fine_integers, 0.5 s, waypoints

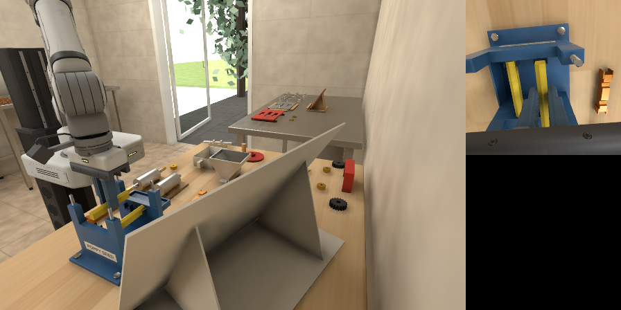R 517 -271 958, 0 0 -100, -100 2 0, 11. Base. Camera 935 -554 1245, -39 83 -39, 91 41 -2
51686,-27100,95773,-21946,22422,35,1079,0,0,0

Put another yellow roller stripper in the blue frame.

51715,-27121,94516,-21352,21809,1418,0,6,0,1
